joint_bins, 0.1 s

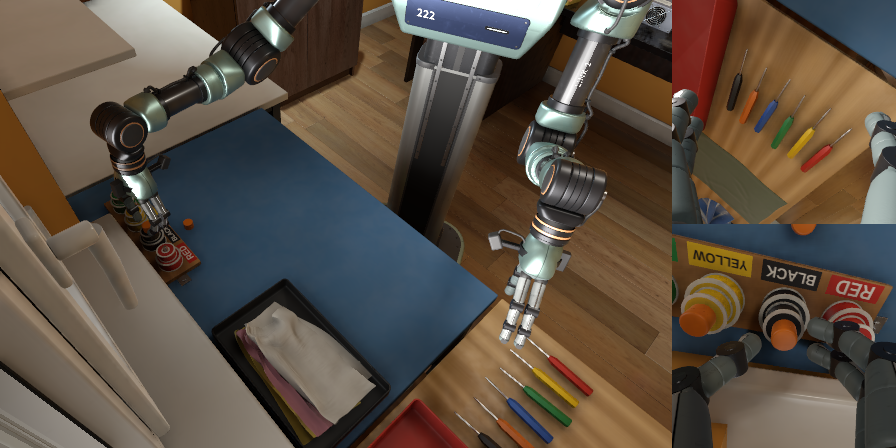R joints 32 30 58 26 -88 -94, 569 -501 85, 10 -1 -100, 19 98 1, 36, tips 0 -27 145, 12 26 146, -12 26 147. L joints 10 0 113 0 -99 0, 534 235 165, 40 0 -92, -92 0 -40, 126, tips 0 75 145, 12 -74 147, -12 -74 147. Torso joints 734. Base. Camera 1006 56 837, -61 -19 -77, -36 93 5

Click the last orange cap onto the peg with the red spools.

126 129 133 129 125 130 72 128 128 128 128 128 128 128 128 128 128 128 128 128 128 128 255 128 128 128 128 128 128 128 128 128 128 128 128 128
